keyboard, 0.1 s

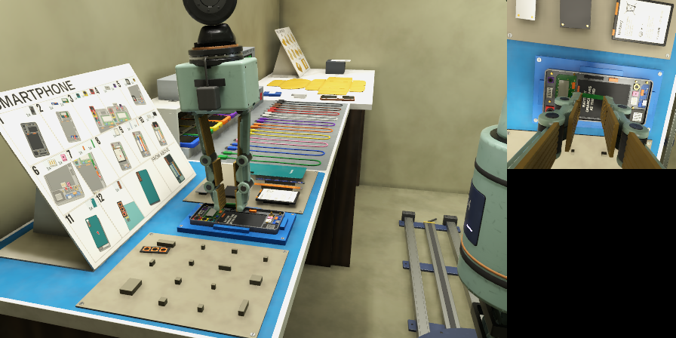R -46 321 731, 7 100 -4, 96 -7 -28, 29. Camera 1181, 0 35 94, 100 1 0

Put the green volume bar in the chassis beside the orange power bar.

> d2 f4 w6 q1 x3
